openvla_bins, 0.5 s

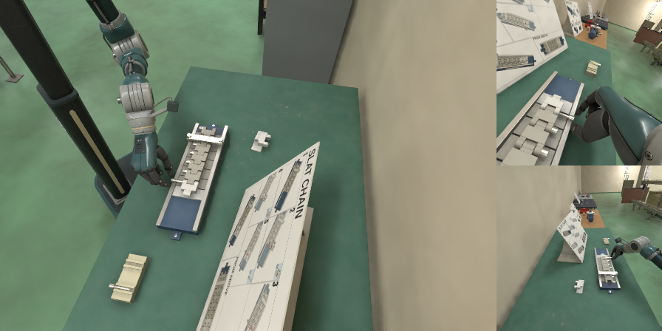R -218 35 799, 34 62 71, -22 78 -58, 8, tips 15 31 124, 16 63 125, 6 44 72, -10 40 63, -21 38 58. Base. Camera 1611, 2 -59 -81

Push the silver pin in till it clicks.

123 137 122 135 96 142 22 128 128 128 128 128 128 128 128 129 128 128 130 128 128 129 128 128 128
